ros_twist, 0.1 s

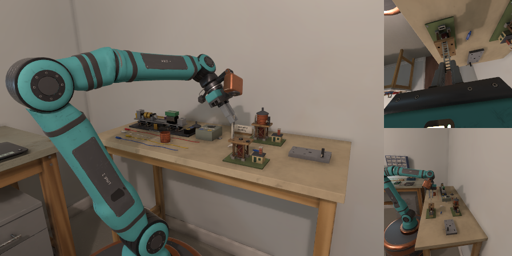R 407 -124 154, 13 -56 -82, 97 23 0, 15. Camera -340 -675 396, 67 69 -28, 71 -70 -3

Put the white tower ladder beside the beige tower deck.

twist: {linear: {x: -0.001, y: -0.001, z: -0.023}, angular: {x: 0.00, y: 0.00, z: 0.00}}
gripper: {position: 0.000}
